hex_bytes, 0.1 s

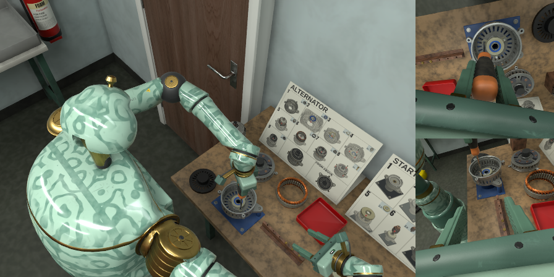R 260 1061 413, -58 48 66, 76 1 66, 60. L 84 1060 595, 2 100 2, -31 -1 95, 29. Base. Camera 1283, -2 80 60, 100 3 0

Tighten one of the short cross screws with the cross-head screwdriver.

8008008008008008007528008008008027F6812FFF800800800
